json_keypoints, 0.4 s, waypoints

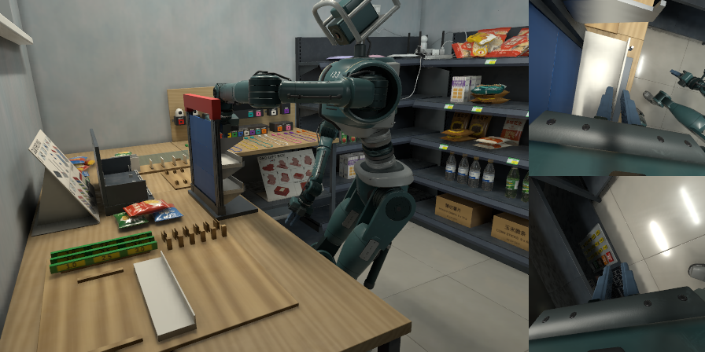R 260 -303 557, 52 -15 -84, -85 -15 -50, 17. L 521 -10 989, 17 -27 -95, -89 -46 -3, 15. Base. Camera 338 1335 1274, 2 -96 -28, -100 -1 -4
{"right": {"points": [196.8, -285.0, 657.5, 275.5, -300.6, 566.3, 243.6, -306.2, 547.5]}, "left": {"points": [500.7, 22.4, 1102.7, 505.1, -17.6, 988.3, 536.4, -1.4, 989.3]}, "base": [0.0, 0.0, 0.000]}

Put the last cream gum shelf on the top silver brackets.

{"right": {"points": [196.9, -285.0, 657.6, 275.6, -300.7, 566.3, 243.7, -306.2, 547.5]}, "left": {"points": [481.9, 13.5, 1137.3, 486.3, -26.5, 1022.9, 517.7, -10.2, 1023.9]}, "base": [0.0, 0.2, 0.000]}
